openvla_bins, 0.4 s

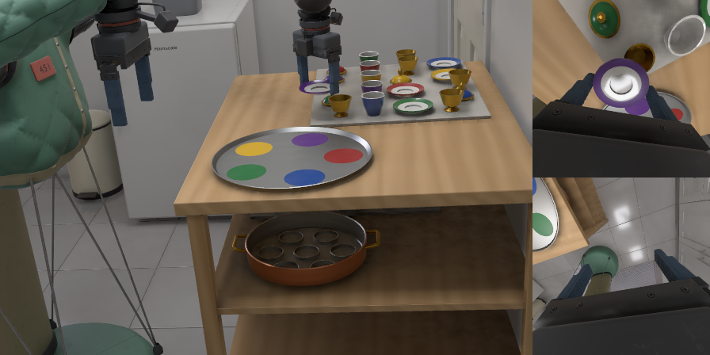R -209 -114 1192, 9 91 40, -19 41 -89, 110. L 120 -211 1725, 9 91 41, 63 27 -73, 90. Base. Camera 594, -9 -91 -40

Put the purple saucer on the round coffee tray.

128 128 128 128 128 128 255 110 171 68 125 105 118 186 128 128 128
